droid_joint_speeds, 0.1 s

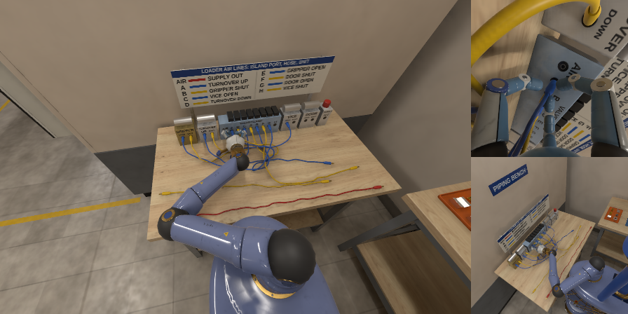R joints -66 105 -78 122 -2 -55 108, 663 13 57, 95 -6 -31, 30 -13 94, 25, tips 0 -20 133, 17 10 133, -18 10 132. Torso joints 543. Base. Head -12 52. Camera 14 136 710, 60 -13 -79, -21 -98 0

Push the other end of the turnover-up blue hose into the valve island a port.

[0.00, -0.01, 0.01, 0.00, -0.01, 0.01, -0.07, 0.83, 0.000, 0.000, 0.000, 0.000, 0.000, 0.000, 0.000, 0.000, 0.000, 0.002, 0.000, 0.000, 0.00, 0.00, 0.00]
